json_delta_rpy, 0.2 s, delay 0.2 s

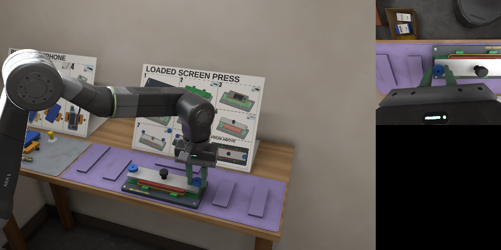R 554 -311 56, 0 0 -100, -33 94 0, 29. Base. Camera -33 -709 677, 69 50 -52, 57 -82 -3

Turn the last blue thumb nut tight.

{"arm": {"position": {"x": -0.2, "y": -0.9, "z": 0.0}, "rotation": {"roll": 0.2, "pitch": 0.4, "yaw": -2.2}, "grip": 0.40}}
